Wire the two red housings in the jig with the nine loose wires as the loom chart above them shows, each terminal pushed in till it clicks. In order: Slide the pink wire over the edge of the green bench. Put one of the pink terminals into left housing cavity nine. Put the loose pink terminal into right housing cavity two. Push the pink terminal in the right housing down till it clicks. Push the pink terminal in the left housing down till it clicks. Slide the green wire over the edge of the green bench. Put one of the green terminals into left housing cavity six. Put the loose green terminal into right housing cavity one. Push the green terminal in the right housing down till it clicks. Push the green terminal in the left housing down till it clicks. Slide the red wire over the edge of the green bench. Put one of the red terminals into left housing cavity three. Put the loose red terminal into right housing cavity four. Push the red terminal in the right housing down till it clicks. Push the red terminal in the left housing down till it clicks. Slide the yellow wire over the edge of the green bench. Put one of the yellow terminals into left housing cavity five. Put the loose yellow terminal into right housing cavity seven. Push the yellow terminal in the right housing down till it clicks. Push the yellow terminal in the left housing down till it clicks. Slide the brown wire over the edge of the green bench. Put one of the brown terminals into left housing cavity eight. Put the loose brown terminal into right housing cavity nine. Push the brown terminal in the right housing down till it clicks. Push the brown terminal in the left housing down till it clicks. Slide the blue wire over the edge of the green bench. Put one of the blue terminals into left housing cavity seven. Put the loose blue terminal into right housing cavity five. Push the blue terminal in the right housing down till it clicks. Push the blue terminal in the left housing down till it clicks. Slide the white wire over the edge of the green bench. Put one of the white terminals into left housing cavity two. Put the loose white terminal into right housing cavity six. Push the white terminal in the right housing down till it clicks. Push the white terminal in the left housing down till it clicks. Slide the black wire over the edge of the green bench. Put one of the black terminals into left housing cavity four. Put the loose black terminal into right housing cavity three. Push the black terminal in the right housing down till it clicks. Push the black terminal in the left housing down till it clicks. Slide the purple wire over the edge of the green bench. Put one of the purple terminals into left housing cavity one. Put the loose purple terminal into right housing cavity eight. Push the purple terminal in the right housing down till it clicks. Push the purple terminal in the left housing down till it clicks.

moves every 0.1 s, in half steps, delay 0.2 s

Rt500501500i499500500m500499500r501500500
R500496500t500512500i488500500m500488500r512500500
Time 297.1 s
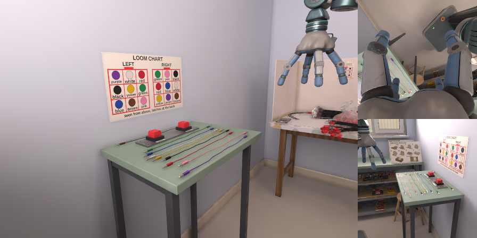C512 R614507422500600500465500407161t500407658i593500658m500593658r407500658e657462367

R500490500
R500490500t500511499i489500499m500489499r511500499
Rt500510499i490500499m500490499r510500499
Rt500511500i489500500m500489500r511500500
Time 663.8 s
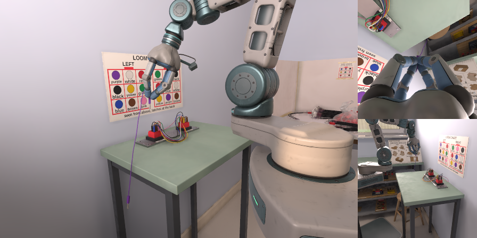C512 R476514414460591491454472415003t500489658i511500658m500511658r489500658e556441379

R481520605502482493500
R476514607502482493500
R474518597502486495500
R472526581503488497500
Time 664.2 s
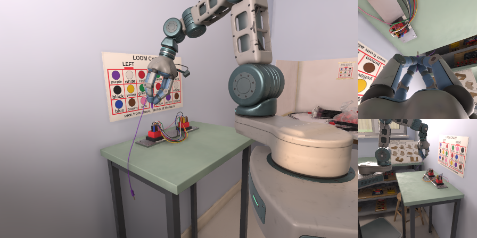C512 R472520440468594486468475409003t500489658i511500658m500511658r489500658e542443400

R476526551
R482524526
R490514508
hold
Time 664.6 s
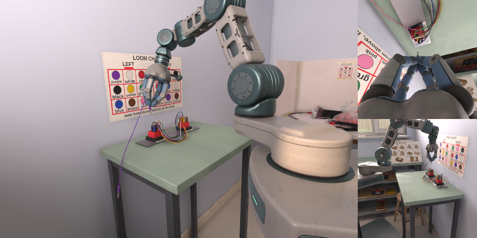C512 R468525449469594485471476407003t500489658i511500658m500511658r489500658e534448411

hold
R500498500500500500500
hold
R500500500
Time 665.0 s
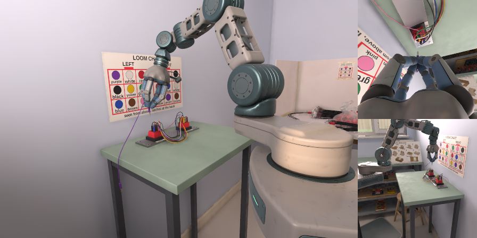C512 R467526450469594485471476407003t500489658i511500658m500511658r489500658e534448411

hold
hold
hold
hold
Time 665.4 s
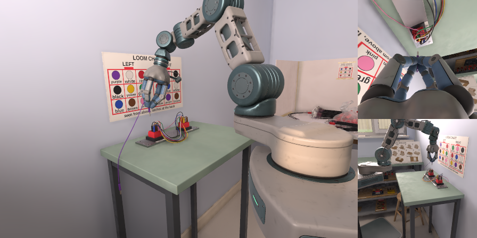C512 R467526450469594485471476407003t500489658i511500658m500511658r489500658e534448411

hold
hold
hold
hold
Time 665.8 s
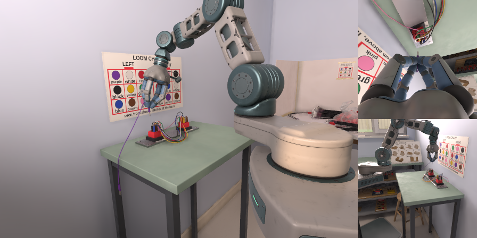C512 R467526450469594485471476407003t500489658i511500658m500511658r489500658e534448411

hold
hold
hold
hold
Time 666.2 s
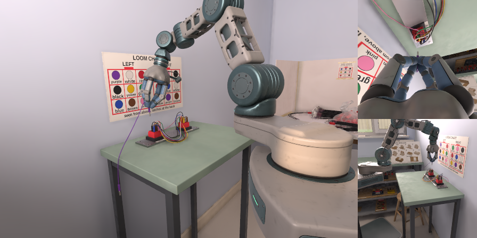C512 R467526450469594485471476407003t500489658i511500658m500511658r489500658e534448411

R489518498501500487500
R478536498502500476500
R479548495502500482500
R495550498502500493500
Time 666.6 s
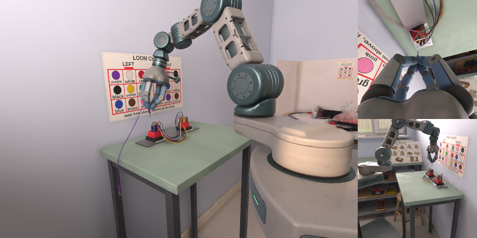C512 R465529450477596486469479407003t500489658i511500658m500511658r489500658e529450412

R506542500
R504536500
R502528499
R504520500
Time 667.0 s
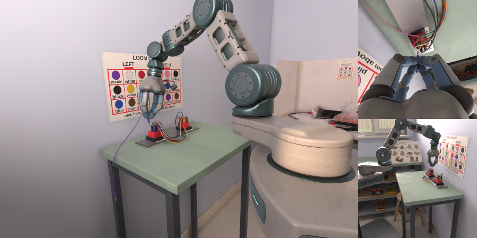C512 R465539449480597486469480407003t500489658i511500658m500511658r489500658e526451413

R503516501
R502514499
hold
R499504498
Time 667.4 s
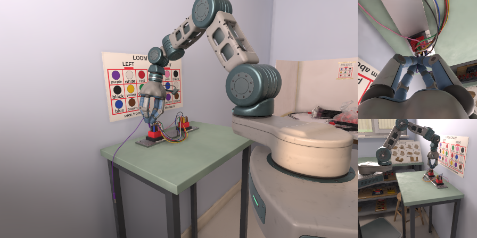C512 R466543449480597486469480407003t500489658i511500658m500511658r489500658e526452414

hold
hold
R500500500
R502502499
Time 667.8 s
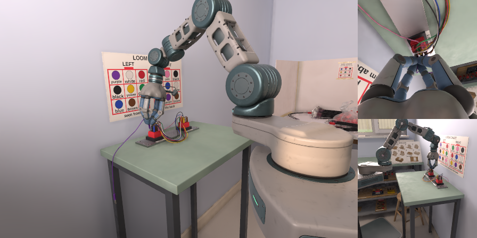C512 R466543449480597486469481407003t500489658i511500658m500511658r489500658e526452414

R504506500
R506508500
R506512500
R504516500t500505497i492500495m500492496r508500495
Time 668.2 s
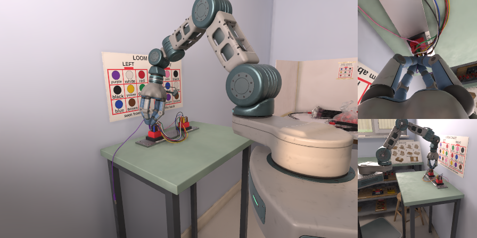C512 R466544449480597486469481407003t500490658i510500658m500511658r489500658e526452414

R504514500t500498499i499500497m500499498r501500497
R504512499t500490500i509500499m500508499r492500499
R504508499t500487501i513500500m500512500r488500500
R504506500t500486502i514500501m500511500r488500500
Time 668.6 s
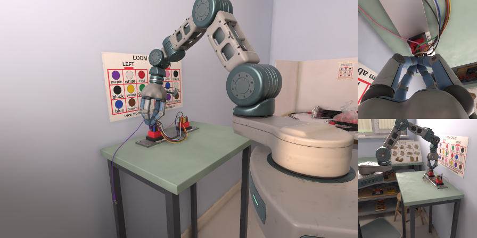C512 R466544449480597487469481407005t500489655i511500656m500513657r487500657e526452414

R505502502t500485504i516500503r493500501
Rt500485504i517500504m500502500r497500500
R508504504t500486504i517500505
Rt500495501i517500506
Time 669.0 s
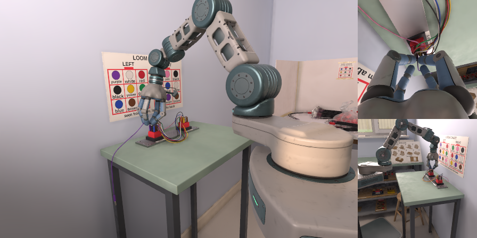C512 R466544449480597487469481407029t500476657i516500653m500524657r477500657e526452414

Rt500503500i519500507
Rt500506499i520500507
Ri521500507
Ri522500507
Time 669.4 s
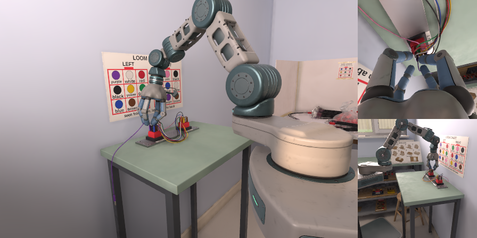C512 R466545449480597487469481407031t500474658i517500654m500523657r476500657e526452414

Ri524500508
Ri525500508
Ri525500508
Ri526500508
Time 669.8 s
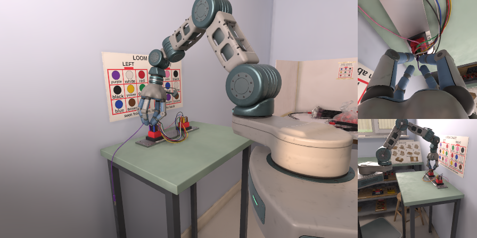C512 R466544449480597487469481407028t500476657i519500655m500523657r476500657e526452414

Ri527500508
Ri528500508
Ri528500508
R510506498i529500508
